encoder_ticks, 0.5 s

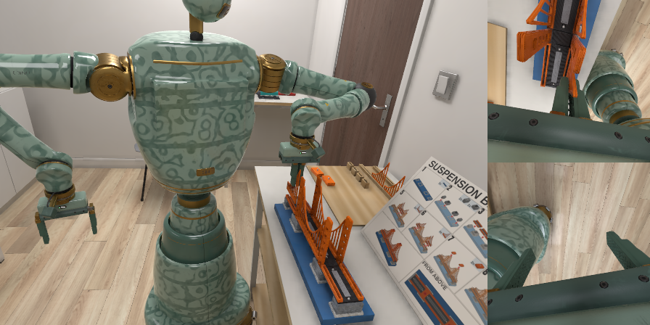R joints -6 101 -58 137 41 -47 85, 152 -399 790, 0 0 -100, 0 -100 0, 110. L joints 77 64 -84 142 110 -109 98, 307 234 931, -1 0 -100, -26 -96 0, 4. Torso joints 327. Base. Camera 965 -250 1376, -81 38 -44, 40 92 5
1978,3193,1393,3611,2518,1515,3016,110,2923,2775,1088,3665,3294,811,3158,4,327,0,0,2048

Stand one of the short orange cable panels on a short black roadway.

1978,3193,1392,3611,2518,1516,3016,110,2902,2779,1083,3664,3262,827,3147,5,327,0,0,2048
